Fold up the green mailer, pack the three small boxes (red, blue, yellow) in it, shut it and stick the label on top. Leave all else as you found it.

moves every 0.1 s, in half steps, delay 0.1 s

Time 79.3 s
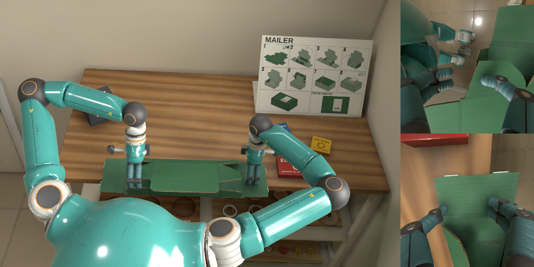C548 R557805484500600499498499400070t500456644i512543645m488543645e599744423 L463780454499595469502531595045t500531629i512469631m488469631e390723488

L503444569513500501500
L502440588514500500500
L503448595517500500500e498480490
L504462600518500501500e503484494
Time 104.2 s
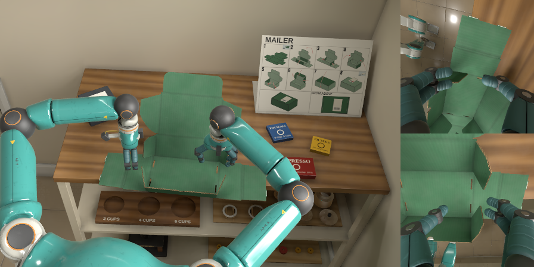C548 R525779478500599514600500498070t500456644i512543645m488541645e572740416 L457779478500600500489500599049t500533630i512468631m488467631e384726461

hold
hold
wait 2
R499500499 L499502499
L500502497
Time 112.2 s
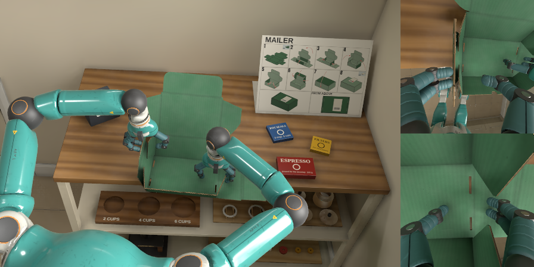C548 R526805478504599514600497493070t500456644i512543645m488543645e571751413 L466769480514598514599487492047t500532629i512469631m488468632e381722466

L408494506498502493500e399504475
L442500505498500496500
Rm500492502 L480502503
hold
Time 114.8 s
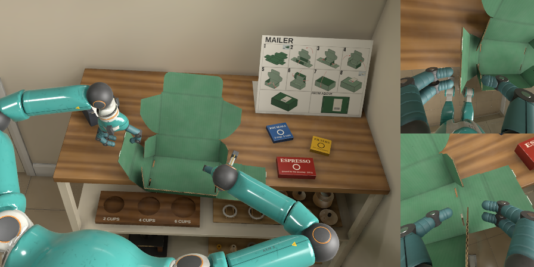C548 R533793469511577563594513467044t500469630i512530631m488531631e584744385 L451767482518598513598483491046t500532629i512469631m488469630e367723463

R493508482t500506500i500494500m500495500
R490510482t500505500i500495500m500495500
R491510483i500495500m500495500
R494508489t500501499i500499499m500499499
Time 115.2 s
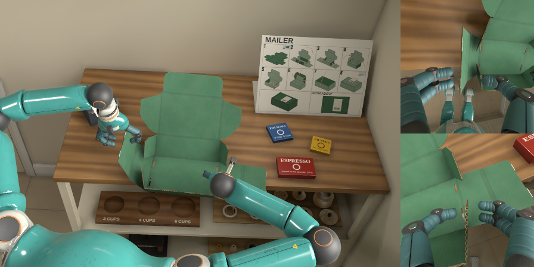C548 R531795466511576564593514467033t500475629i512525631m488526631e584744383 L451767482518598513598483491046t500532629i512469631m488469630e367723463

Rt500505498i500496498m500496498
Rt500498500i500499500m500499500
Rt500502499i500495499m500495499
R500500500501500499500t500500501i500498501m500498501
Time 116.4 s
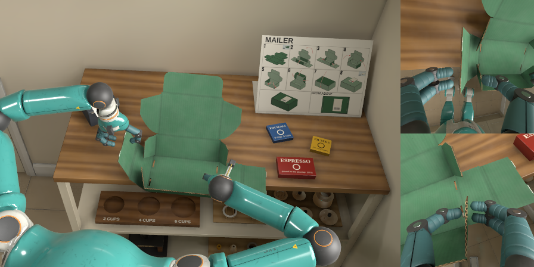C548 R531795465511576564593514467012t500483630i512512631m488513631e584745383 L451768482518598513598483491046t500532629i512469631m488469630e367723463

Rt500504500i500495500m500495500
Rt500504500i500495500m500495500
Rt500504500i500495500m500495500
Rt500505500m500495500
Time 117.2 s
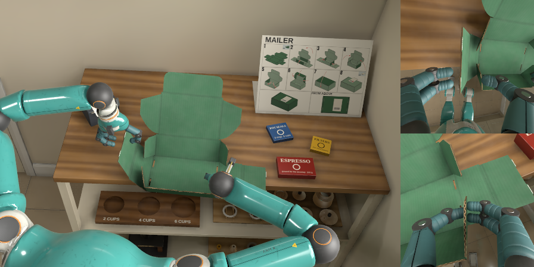C548 R531796466510582556593511466000t500490629i512506630m488505630e583745387 L451767482518598513598483491046t500532629i512469631m488469630e367723463

R500516517463500504500t500514490i500487492
R500516514463500504500t500515490i500486492
R500516514465500502500e480502550
R502516516466500504500e476506551
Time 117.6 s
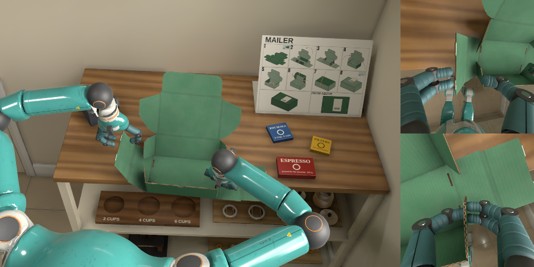C548 R532800469508595531593504463000t500490629i512505630m488505630e579747398 L451767482518598513598483491046t500532629i512469631m488469630e367723463

R500514517469500504500m500488492e474510550
R499510510479498502500
hold
hold
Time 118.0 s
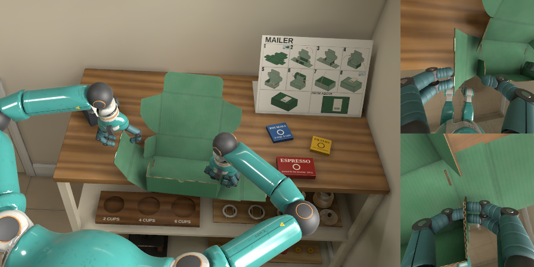C548 R531801471506599516593500464000t500490629i512505630m488505630e576748405 L451767482518598513598483491046t500532629i512469631m488469630e367723463

hold
L459516508500502500500
L415530516500504500500
L397536518
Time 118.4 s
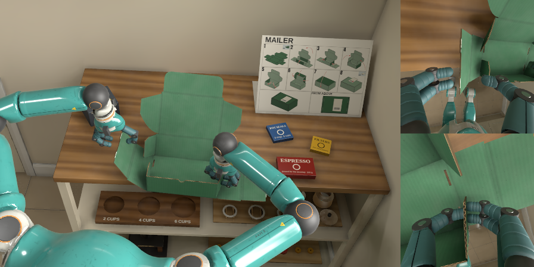C548 R532801471506599516593500464000t500490629i512505630m488505630e576748405 L445770483518598513598483490046t500532629i512469631m488469630e364724462

L403538518500502500500e416520458
R503506500 L415548516500504500500e431516459
L432558513
L462572508
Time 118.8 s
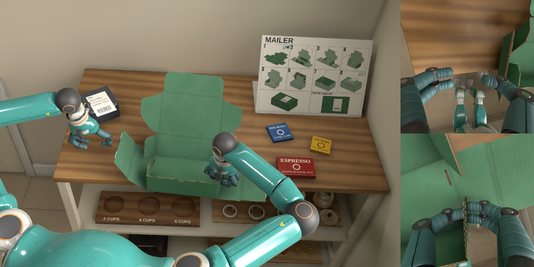C548 R531801471506599516593500464000t500490629i512505630m488505630e576748405 L424781487519597512598483488046t500532629i512469631m488469630e343730452

L496574502
L531546499499500499500
L554512496498500496500
L559488496500502492500
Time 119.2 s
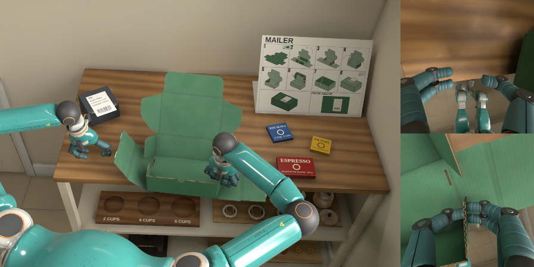C548 R531801471506599516593500464000t500490629i512505630m488505630e576748405 L428791487520597511597481488046t500532629i512469631m488469630e345734455

L558480495500502489500
L555476495500502486500
L556476496500502486500e527494515
L559482496500502489500e533492518
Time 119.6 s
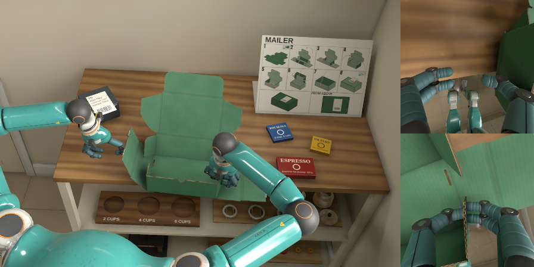C548 R531801471506599516593500464000t500490629i512505630m488505630e576748405 L441786486529595511595472486046t500532629i512469631m488469630e351734459

L559486496500500492500e537492519
L556488496498500493500
L555490497498500493500
L549500498500502494500
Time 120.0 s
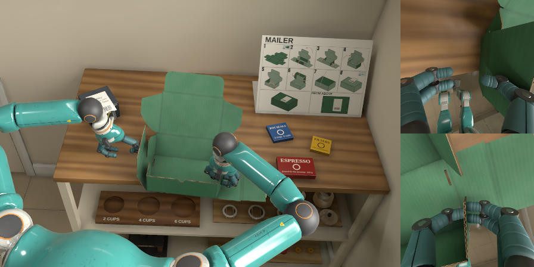C548 R532801471506599516593500464000t500490629i512505630m488505630e576748405 L453783484535593510593467486046t500532629i512469631m488469630e359733463

L545510496
L542514496500500497500
L542516496
L541516498500500497500
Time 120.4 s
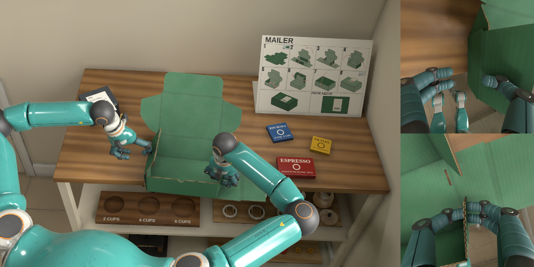C548 R531801471506599516593500464000t500490629i512505630m488505630e576748405 L463786483537592509592465486046t500532629i512469631m488469630e367734466

Rt500511493i500489494m500491495 L538514498500500497500
Rt500504498i500496498m500497498 L524508498500500497500t500500501
Rt500499500i500501500m500501500
Rt500498500i500502500m500502500 L503502500t500501501
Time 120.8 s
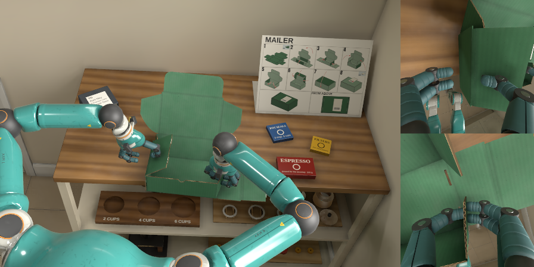C548 R531801471506599516593500464000t500490629i512505630m488505630e576748405 L468787483539592509592463486045t500531629i512469631m488469630e370735468

Rt500497500i500504500m500504500
Rt500496500i500504500m500504500 Lt500502500
Rt500487500i500515500m500515500
Rt500490501m500513501
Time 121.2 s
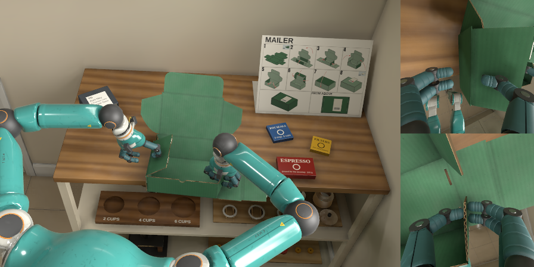C548 R532802471506599516593500464009t500484629i512511630m488511630e576748405 L468787483539592509592462486046t500532630i512469631m488469630e370736468

Rt500493501i500510501m500510501
Rt500499500
hold
hold
R500498503499498501500
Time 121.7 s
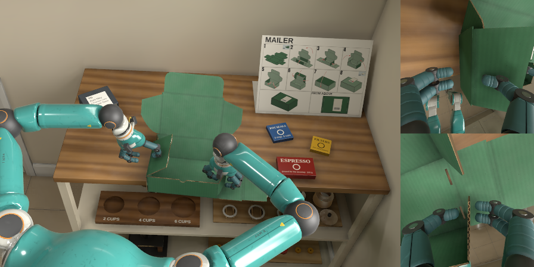C548 R532802471506598516593500463026t500478629i512521631m488520631e576748405 L468787483539592509592462486047t500533629i512469631m488469630e370736468

R505492513490490504500
R508484524483478509500t500499500i500501499m500501500 Lt500499500
R508482530480472512500
R506482531479472513500i500501500
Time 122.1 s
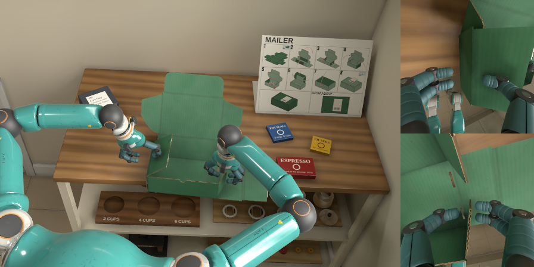C548 R533799475499600506597503476027t500477629i512521630m488521631e573749409 L468787483539592509592462486047t500533629i512469631m488469630e370736468

R508482530479472510500
R508482530479472510500m500501500
R508482530479472510500
R506482531479472510500i500501500 Lt500499501
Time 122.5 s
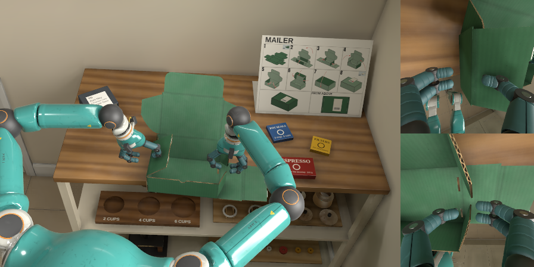C548 R534795481490599488599509496028t500477629i512522631m488522631e566749419 L468787483539592509592463486047t500533629i512469631m488469630e370736468

R506486534479472510500e442486552
R505490535480474512500t500499500m500501500e433480555
R497504541487482507500e429482554
R491520544493490502500e427496547
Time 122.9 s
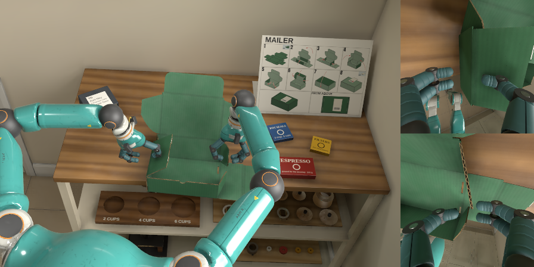C548 R535792487485595473598518511029t500477629i512522631m488522631e555746428 L468787483539592509592462486046t500532630i512469631m488469630e370735468

R494516530497496500500e450500532
R497506511
hold
Rt500505501i500496500m500496500
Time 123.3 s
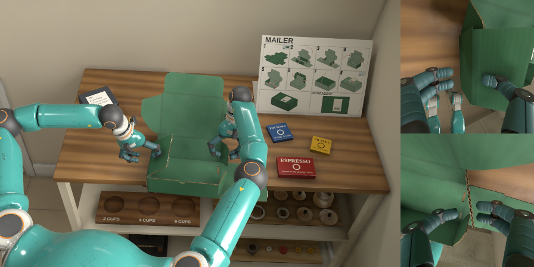C548 R533795492486595471597519513030t500476629i512523631m488523631e545746435 L468787483539592509592462486046t500532630i512469631m488469630e370735468

Ri500495500m500495500
Rt500505500i500495500m500495500
Rt500503500i500495500m500495500
Rt500502500i500495500m500495500 Lt500500501
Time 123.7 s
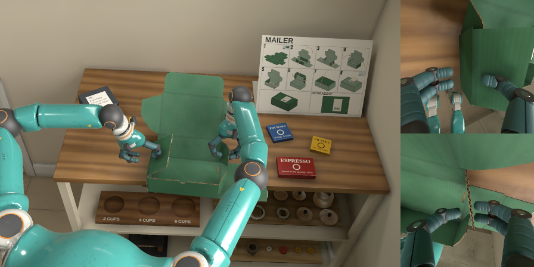C548 R534795492486595471597519513019t500481630i512518631m488518631e545746435 L468787483539592509592462486046t500532630i512469631m488469630e370735468

Rt500502500i500495500m500495500
Rt500503500i500495500m500495500
Rt500504500i500495500m500495500
Rt500504500i500495500m500495500
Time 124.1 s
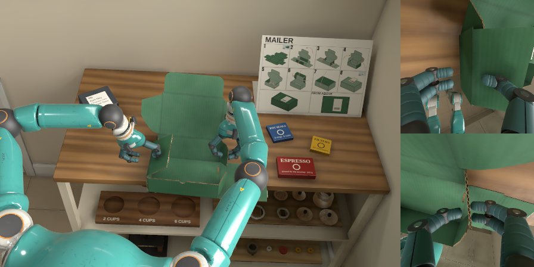C548 R534795492486595471597519513011t500484630i512512631m488513631e545746435 L468787483539592509592462486046t500532631i512469631m488469630e370735468

Rt500504500i500495500m500495500
Rt500504500i500495500m500495500
Rt500504500i500495500m500495500
Rt500505500m500496500
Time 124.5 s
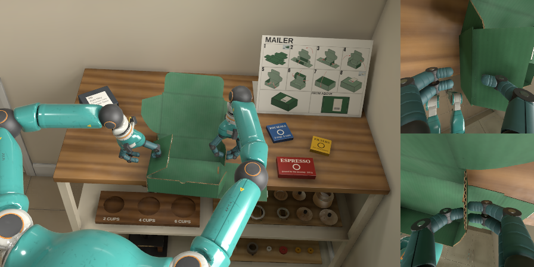C548 R534795492486595471597519513002t500489630i512507631m488507631e545746435 L468787483539592509592462486046t500532631i512469631m488469630e370735468

Rt500500499i500499499m500499499
Rt500506495i500494496m500495497
Rt500511490i500489492m500491493 Lt500501500
R500500500503498500500t500516488i500486490m500488491
R500502494514498500500i500487491m500489492
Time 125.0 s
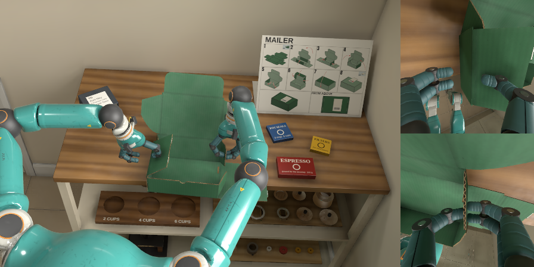C548 R534795492486595471597519513000t500490629i512506630m488505630e546746435 L468787483539592509592462486046t500532631i512469631m488469630e370735468

R498506487527500498500t500515490i500486492m500488493
R500508483532502498500
R498508484534500499500
R497510483534500499500m500487492
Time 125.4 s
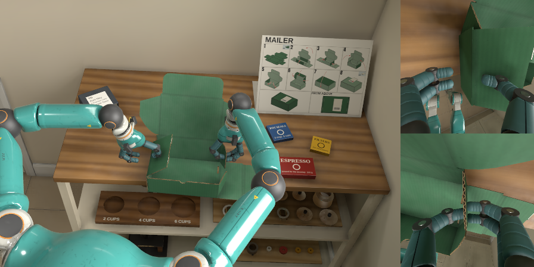C548 R534797490488599490598513516000t500491629i512506630m488505630e562745423 L468787483539592509592462486046t500532630i512469631m488469630e370735468

R497510483535500498500
R497510483535500498500
R497510483532498498500
R498510482534498499500
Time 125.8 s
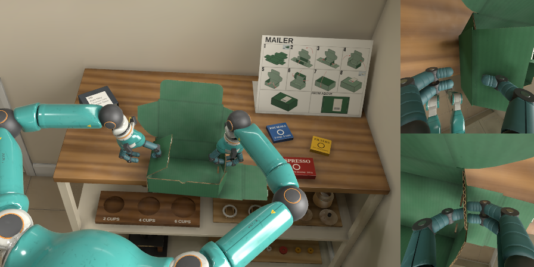C548 R533799487491598517598505519000t500491629i512506631m488505630e573745409 L468787483539592509592462486046t500532630i512469631m488469630e370735468

R498510484532500498500
R497506489521500498500i500486490
Lt500501501
R499500499501498501500
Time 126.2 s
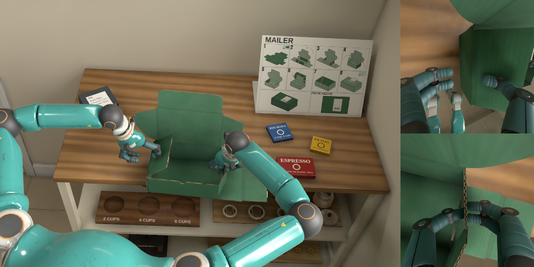C548 R533800485493593535598500519000t500491629i512506631m488505630e577746402 L468787483539592509592462486046t500532630i512469631m488469630e370735468

R500500500
hold
L501504501
R499502501 L510516501500502497500
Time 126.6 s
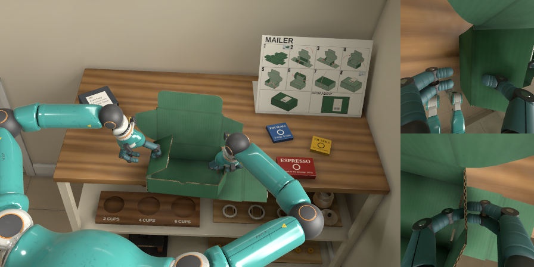C548 R533800485493593535598500520000t500491629i512506631m488505630e577746401 L468787483539592509592462486046t500532631i512469631m488469630e370735468

L520530500t500500501
R499504501 L530534498t500499500i500502499m500502500
Rt500514490i500485488 L537532496502498507500t500498500i500503500m500503500
L531530496502496521500t500498499i500502499m500502499e564490511
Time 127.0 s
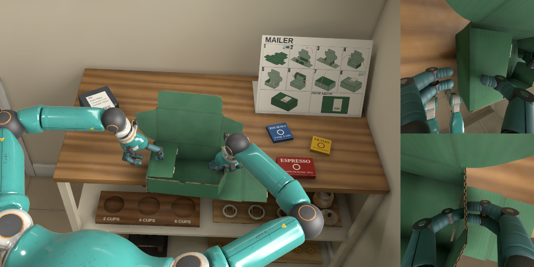C548 R533801485493593535598500520000t500491629i512506631m488505630e577746402 L473792482540591509591461485044t500531630i512470631m488470630e376738470

L520524500502496532500t500496499i500502499m500502499e578480508
L507524501504496537500e576480504
L500524503504494537500
R500504500 L497530503502496527500
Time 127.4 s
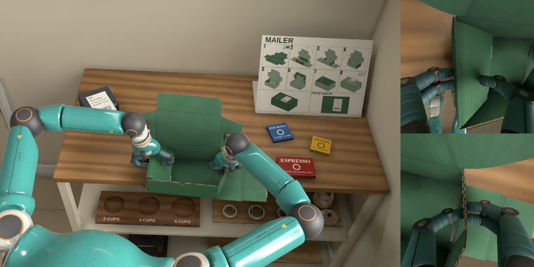C548 R533801485493593535598500520000t500491629i512505631m488505630e577746402 L476797482519597512598483487039t500528628i512472630m488472630e391734471

R500506500 L496540502502498516500i500502500m500501500
R500506500 L493542502
L489534503t500498500
L485518505500500503500m500501500
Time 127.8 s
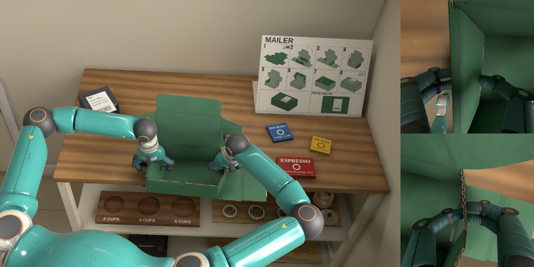C548 R533801485492593535598500520000t500491629i512505630m488505630e577746401 L475804483509599513599492488037t500527628i512473630m488473629e394737471

L482504507t500497500i500501500m500502500
L486498506t500497500i500502500
Lt500496499i500503500m500503500
Lt500495499i500503500m500503500
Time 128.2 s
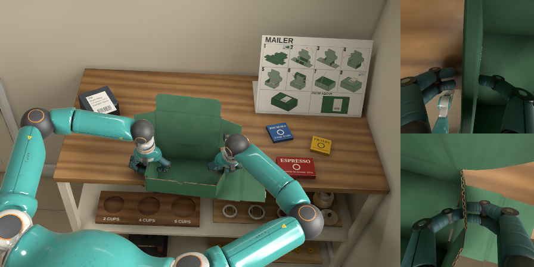C548 R533801485492593535598500520000t500491629i512505630m488506630e577746402 L472805484508599513599493488035t500527629i512475629m488474629e392737471

R500500500500500500500 Lt500494498i500503500m500503500
Lt500493498i500503500m500503500
Lt500493497i500503499m500504499
L500500500t500493498i500504499m500504499
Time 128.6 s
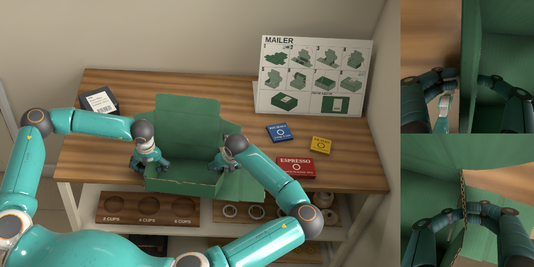C548 R532801485492593536598500521000t500491629i512505630m488506630e577746402 L472805484508599513599493488029t500523629i512478629m488478629e392737471

Lt500493498i500504499m500504499
Lt500493498i500504499m500504499
R504502501 Lt500492497i500505499m500505499
R507504501499504501500
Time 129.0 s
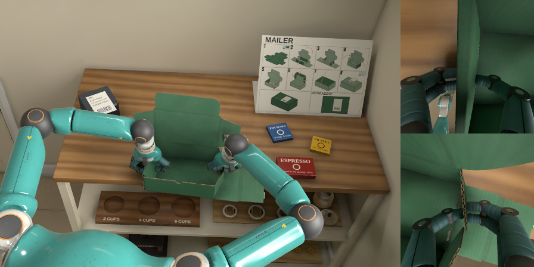C548 R532801485492593535598500521000t500490629i512505630m488506630e577746402 L472805484508599513599493488023t500521629i512481629m488480629e392737471

R507506501 L499498499500500500500t500491496i500506498m500506498
L499494499t500490496i500507498m500507498
Rt500515491i500487491 L500490500t500489495
L500488500t500488494i500507497m500507497
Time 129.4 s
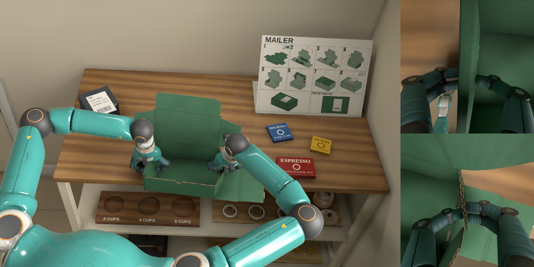C548 R533801485492593535598501520000t500490629i512505630m488506630e577746402 L472804484508599513599493489022t500520629i512482629m488481629e392737471

L500490500t500487493i500508497m500508497
Lt500487493i500509497m500509497
Li500509497m500509497
Lt500488493i500509496m500509496
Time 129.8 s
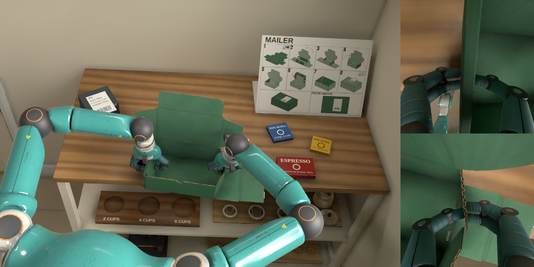C548 R533801485492593535598501520000t500490629i512505630m488505630e577746401 L472803484508599513599493489016t500516629i512484629m488484629e392736471

Lt500488493i500509496m500509496
hold
Lt500488493i500510496m500510496
hold
